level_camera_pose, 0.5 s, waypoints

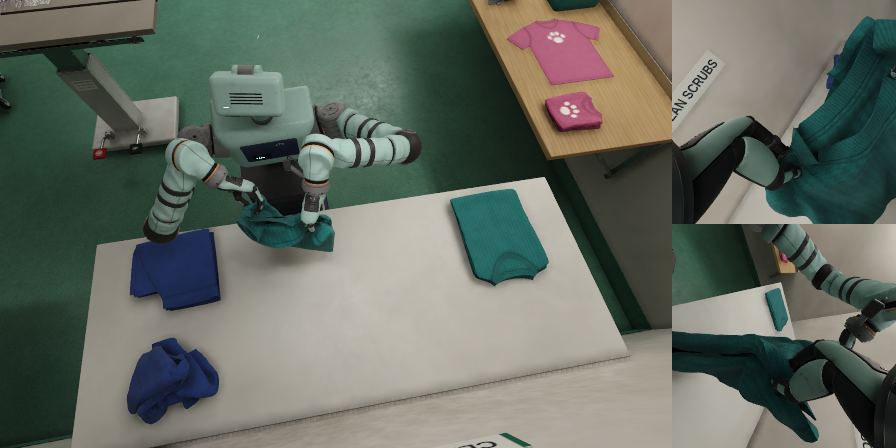R -230 761 350, 10 87 -49, 99 -3 15, 1, tips 19 41 101, 15 57 105, 3 52 104. L -68 759 306, 0 100 0, 13 0 99, 1, tips 13 -25 104, 18 -39 104, 3 -39 106. Base. Camera 1147, 0 93 37, 100 0 0
R442690338510587451599497515001t500500500i500500500m500500500 L483690327500600500513500599001t500500500i500500500m500500500 B500500500

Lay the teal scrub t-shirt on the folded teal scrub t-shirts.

R443690338510587451599497514000t498527481i502472488m501491496 L484690327500600500513500599000t505461479i496525483m502515490 B505591525
